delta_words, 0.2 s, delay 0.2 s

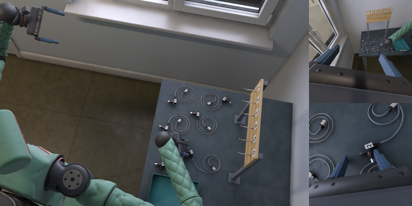R 225 1776 504, 62 79 5, 8 0 -100, 70. L -361 1222 859, 94 32 -6, -19 36 -91, 110. Camera 1791, 3 92 39, 100 -3 0

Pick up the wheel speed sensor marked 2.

R left 4 away 27 open 1 L right 0 tipaway 0
